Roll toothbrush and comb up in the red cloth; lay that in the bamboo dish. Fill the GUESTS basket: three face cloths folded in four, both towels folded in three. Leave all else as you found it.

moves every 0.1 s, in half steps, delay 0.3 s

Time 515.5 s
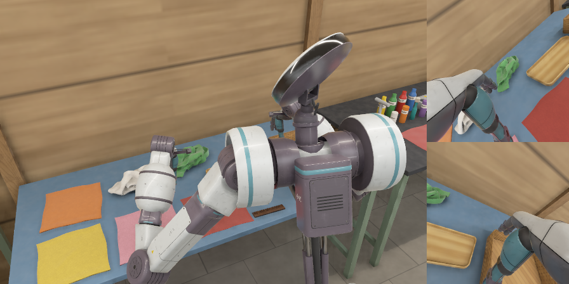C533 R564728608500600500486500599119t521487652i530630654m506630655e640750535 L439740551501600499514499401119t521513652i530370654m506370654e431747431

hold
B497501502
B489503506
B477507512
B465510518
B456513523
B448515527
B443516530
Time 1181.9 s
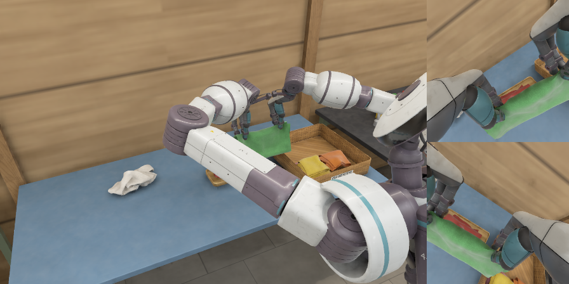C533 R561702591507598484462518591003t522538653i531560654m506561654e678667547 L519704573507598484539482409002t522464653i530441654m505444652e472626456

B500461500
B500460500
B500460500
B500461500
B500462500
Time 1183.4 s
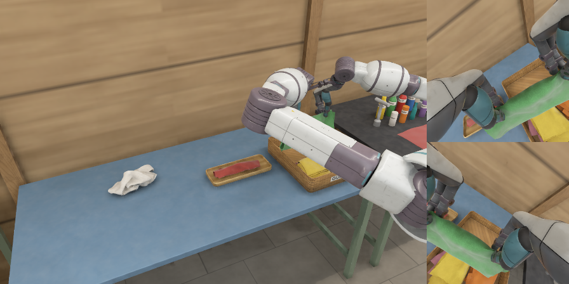C533 R619702616507598484462518591003t522538653i531560654m506561654e735667571 L577704597506598484539482409002t522464653i530441654m505444652e529626480

B500477500
B500480500
B500482500
B500484500
B500487500
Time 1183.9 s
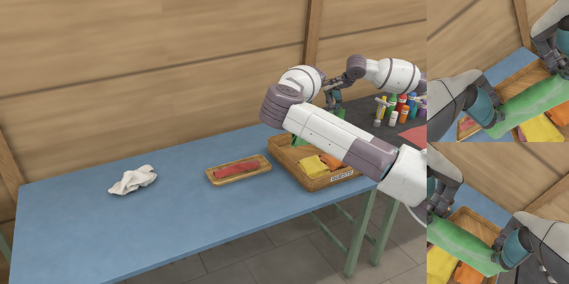C533 R632702621507598484462518591003t522538653i531560654m506561654e748667576 L590704603506598484539482409002t522464653i530441654m505444652e543626486

B500489500
B500492500
B500495500
B500497500
hold
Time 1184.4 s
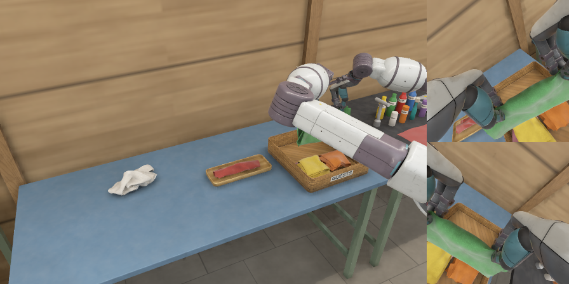C533 R640702624507598484462518591003t522538653i531560654m506561654e756667579 L597704606506598484539482409002t522464653i530441654m505444652e550626489

hold
hold
R493502510503500501500 L493502510503500501500
R487506521 L487506521
R482512530505500502500 L482512530505500502500
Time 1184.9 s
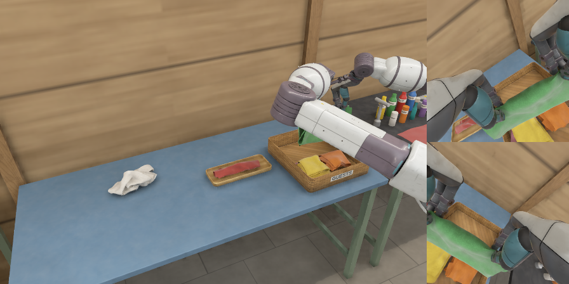C533 R641702625507598484462518591003t522538653i531560654m506561654e757667580 L599704607507598484539482409002t522464653i530441654m505444652e552626489

R479516536508500503500 L477516536508500503500
R478520538509498505500 L476518539508500503500
R478520538511498504500 L476518541511500504500e508510514
R480522539511500504500 L480522539511500504500
R480524539511500506500 L482522539511500504500
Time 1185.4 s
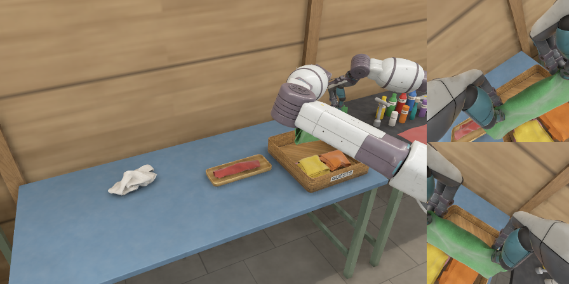C533 R637704631506599488462514591003t522538653i531560654m506561654e753668580 L595706613505599488539487409002t522464653i530441654m505443652e553629492

R482530539511500506500 L482528539511500504500
R484532538511500506500e491512500 L482530539511500506500
R484532538512500503500 L484532538511500506500
R486532537513500505500 L486534537513500505500e509520516
R487536534511500506500 L486538532512500503500e508520514
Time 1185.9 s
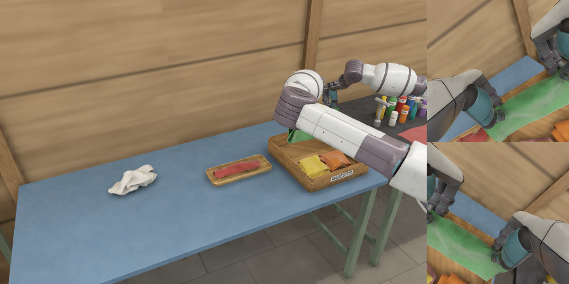C533 R631711642502600496461504592003t522538653i531561654m506561654e749672580 L589712624502600496539496408001t522464653i530441654m505443652e555634496

R487538530511500506500 L487538530511500504500
R488540527511500506500 L489540529511500504500
R489546525511500504500 L489546525511500504500
R492548521511500504500 L489548520511500504500
R492548517511500504500 L492548517511500504500e505530511
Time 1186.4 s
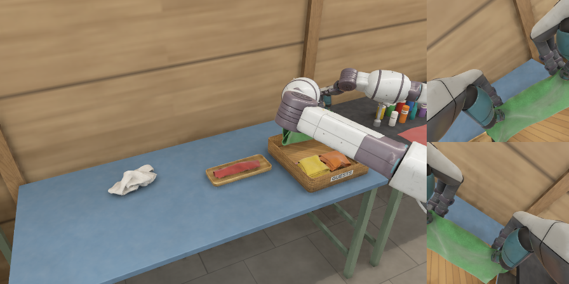C533 R627720652498600506461494592002t522538653i531561654m506561654e745676579 L585721634498600506539506408001t522463653i530441654m505443652e558640501

R494546511508500503500e498522496 L495546513508500503500e507526510
R497542508505498502500e498518496 L498540510506500504500e506524508
R499530507505500502500e500514496 L499530507505500502500
R499524503 L498524501
R498512501503500501500 L497512499503500501500
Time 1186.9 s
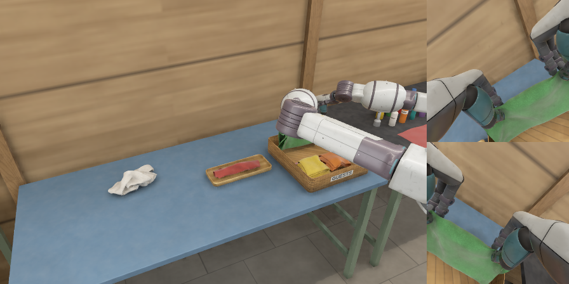C533 R624733658495599513462486591002t522539653i531561655m506561654e743684578 L582735640494599513538514409001t522463653i530440654m505443652e559649504

hold
L500500500
hold
hold
hold
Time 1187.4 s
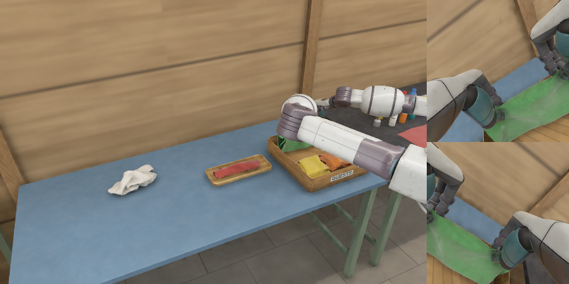C533 R624738659494599516462483591002t522539653i531561655m506561654e743686577 L582740641493598516538517409001t522463653i530440654m505443652e560652504

hold
hold
hold
hold
R501500502506500504500 L499500503505500502500
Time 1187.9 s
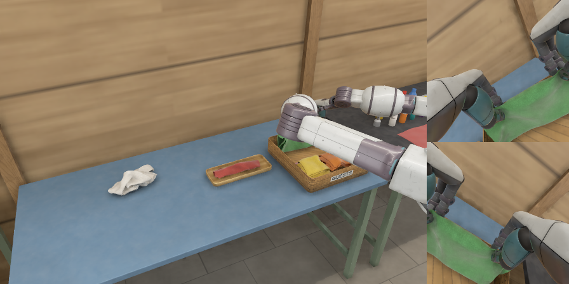C533 R624738659494599516462483591002t522539653i531561655m506561654e743686577 L582740641493598516538517409001t522463653i530440654m505443652e560652504

R500500504511500506500 L500500504511500504500
R502502504514500507500 L502502504514500507500
R502500504517498508500 L501502502518500507500
R503504501521500508500 L502504499520500506500
R503506497522500510500 L501506497521500508500e488524488
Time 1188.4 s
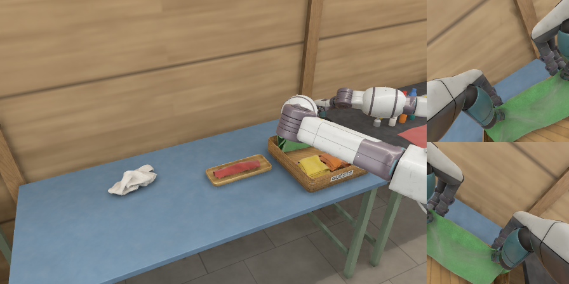C533 R624739660492598520462479590002t522539653i531561655m506561654e745687577 L582740642492598520538521410001t522463653i530440654m505443652e559653504

R505512491521500508500 L505514491519500509500
R509520485518500507500 L508518483518500507500
R508526479511500506500m501488494e524526490 L508522479513500505500
R509524476506500504500e520516491 L509522476508500503500
R511520475 L511520475
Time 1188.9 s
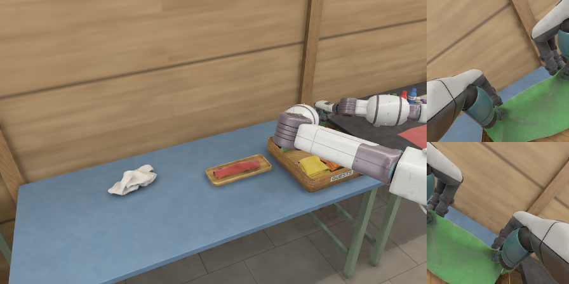C533 R624739660484592537464460584002t522539653i531562655m506562654e751694575 L582741642485592536536539415000t522462653i530440654m505443653e556659501

R512520473 L510520474
R512520473 L510522474
R511518475 L508520474
R509522476 L511522475e495506493
R507524477499500498500 L510522478497500499500
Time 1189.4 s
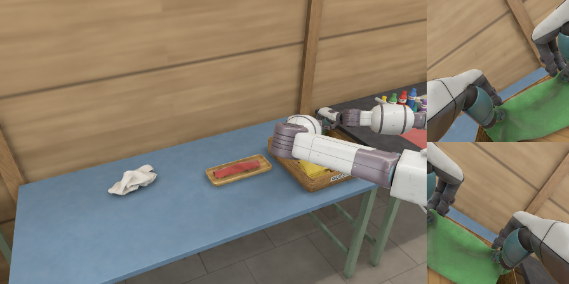C533 R627745654482589542466454582002t522539653i531562655m504561655e756699572 L585746636483589542535546418000t522462653i530440654m504443653e553666496

R509524481497500497500 L509522481
R509524481 L509524481496500500500
R509526481497500499500e509504496 L508526479496500500500
R509526481497500499500 L509526481497500499500
R508524483497500499500 L507526482497500499500
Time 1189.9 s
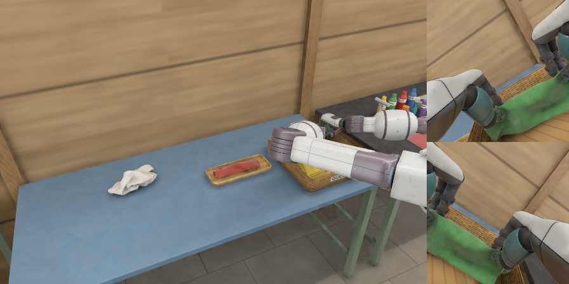C533 R630751647482590541465455583002t522539653i531562655m504561655e760703570 L588752629483590541535544418000t522462653i530440654m504443653e551668494

R508530483497500499500 L505528482497500499500
R506526484497500499500 L505524487e499508498
R505524487 L505524487499500498500
R505518491 L504518489
R502512495 L501514493
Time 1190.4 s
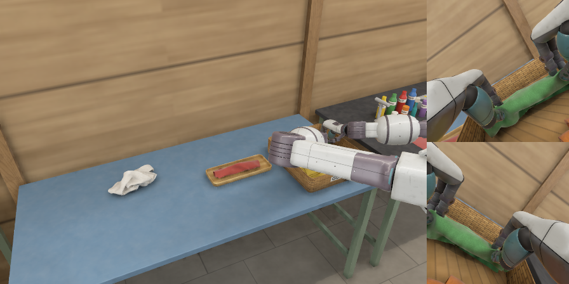C533 R632758642483591539465458584002t522539653i531561655m504561655e762706568 L590760624484591538536542416000t522462653i530440654m505443653e551672492

R500506496
L500502500
hold
hold
hold
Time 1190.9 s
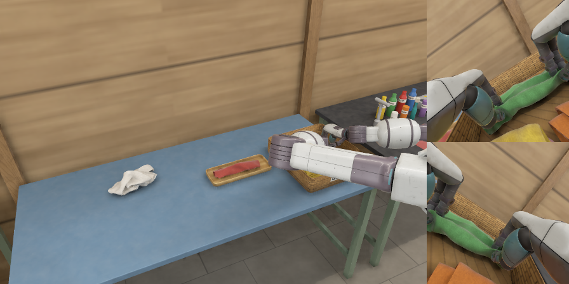C533 R633763640484591538465459584002t522539653i531561655m504561654e763708567 L591764622485591538536541416000t522462653i530440654m505443653e551674492

hold
R501496497 L500496496501500502500
R502492495503500501500 L501492493503500503500
R506488489507500501500 L503488488506500504500
R508490483508500503500e515502495 L505488482509500505500
R509492481508500503500e517504495 L506492480509500505500
R509496481508500503500e516508493 L508498479508500503500
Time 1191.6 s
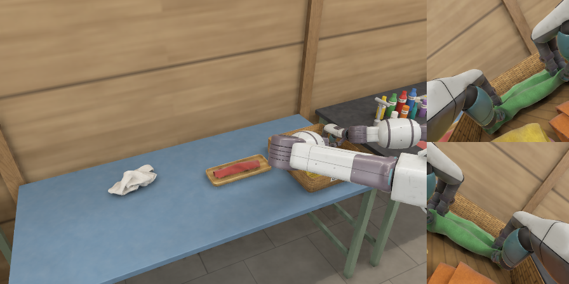C533 R633762639483591539465458584002t522539653i531561655m504561654e763708567 L591763621484591539536542417000t522462653i530440654m505443653e550674491

R508502483507500501500 L505502482505500502500
R506500489505500502500 L504500489505500502500
L502500495
L501502497
hold
